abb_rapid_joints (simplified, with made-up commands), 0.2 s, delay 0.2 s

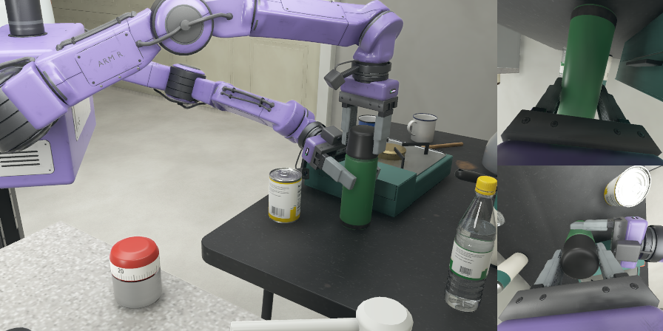R joints 121 -7 0 39 33 -98 0, 665 -177 785, 0 0 -100, -57 82 0, 59. L joints 71 5 99 59 -70 -18 -33, 666 -181 715, 45 -85 -28, 88 47 0, 59. Torso joints 476. Camera 312 -1014 1118, 14 91 -40, 99 -16 0
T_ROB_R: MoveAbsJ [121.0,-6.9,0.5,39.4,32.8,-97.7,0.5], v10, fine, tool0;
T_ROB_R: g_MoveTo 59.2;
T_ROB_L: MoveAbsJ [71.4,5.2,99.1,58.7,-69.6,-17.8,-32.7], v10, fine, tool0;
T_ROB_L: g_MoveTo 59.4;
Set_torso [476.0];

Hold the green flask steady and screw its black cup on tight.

T_ROB_R: MoveAbsJ [120.8,-8.3,-3.1,39.1,36.8,-98.1,28.7], v80, fine, tool0;
T_ROB_R: g_MoveTo 49.3;
T_ROB_L: MoveAbsJ [71.4,5.2,99.1,58.7,-69.8,-18.0,-32.6], v40, fine, tool0;
T_ROB_L: g_MoveTo 49.5;
